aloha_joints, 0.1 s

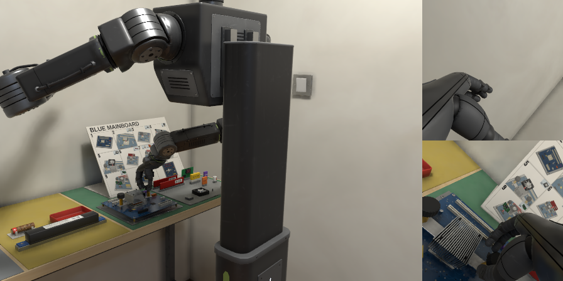R joints 21 27 -69 98 -7 -68 75, 423 -68 875, 0 0 -100, 100 -2 0, 27, tips 13 19 104, 20 59 105, 5 59 105, -9 34 55, -18 33 50. L joints 53 45 -63 90 17 28 134, 583 73 1306, -12 -98 17, -96 7 -27, 81, tips 13 10 103, 18 -89 104, 3 -89 105, -11 -90 102, -24 -88 86. Torso joints 924. Base. Camera -622 763 1330, 64 -74 -21, -75 -66 2
[0.930, 0.785, -1.092, 1.562, 0.301, 0.485, 2.338, 1.00, 0.013, 0.010, 0.103, 0.018, -0.089, 0.104, 0.003, -0.089, 0.105, -0.011, -0.090, 0.102, -0.024, -0.088, 0.086, 0.371, 0.478, -1.209, 1.707, -0.116, -1.178, 1.309, 0.33, 0.013, 0.019, 0.104, 0.020, 0.059, 0.105, 0.005, 0.059, 0.105, -0.009, 0.034, 0.055, -0.018, 0.033, 0.050, 0.924, 0.000, 0.000, 0.000]

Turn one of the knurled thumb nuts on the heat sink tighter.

[0.928, 0.786, -1.091, 1.568, 0.301, 0.481, 2.336, 1.00, 0.013, 0.010, 0.103, 0.018, -0.089, 0.104, 0.003, -0.089, 0.105, -0.011, -0.090, 0.102, -0.024, -0.088, 0.086, 0.332, 0.551, -1.202, 1.778, -0.131, -1.169, 1.325, 0.33, 0.014, 0.020, 0.105, 0.020, 0.059, 0.105, 0.005, 0.059, 0.105, -0.009, 0.034, 0.055, -0.018, 0.033, 0.050, 0.925, 0.000, 0.000, 0.000]
